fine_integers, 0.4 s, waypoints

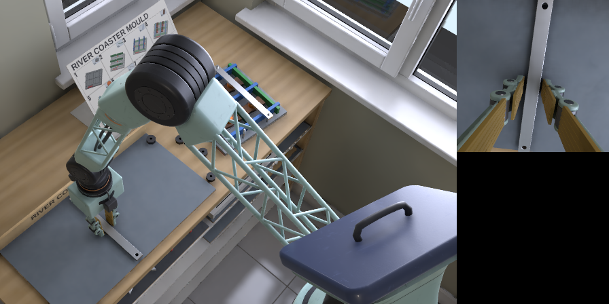R 703 183 834, 0 0 -100, -1 -100 0, 34. Camera 72 567 2289, 30 -47 -83, -76 -65 9
70254,18321,83378,31400,-87,-43,3430

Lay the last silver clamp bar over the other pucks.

70231,18315,83360,31406,-91,1,34
